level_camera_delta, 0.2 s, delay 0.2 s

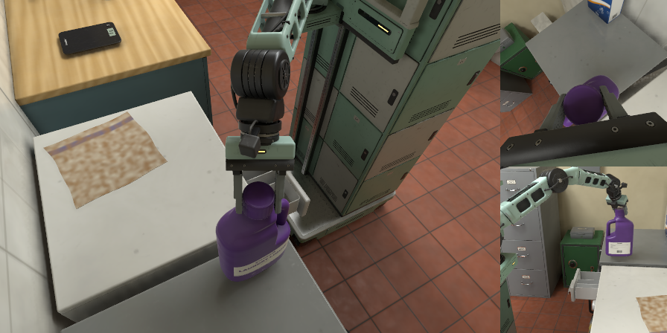R 28 491 287, 1 83 -55, -100 0 -2, 57. Camera 1642, 2 80 60, 100 -3 0

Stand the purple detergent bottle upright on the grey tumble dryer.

R523530475499496500490
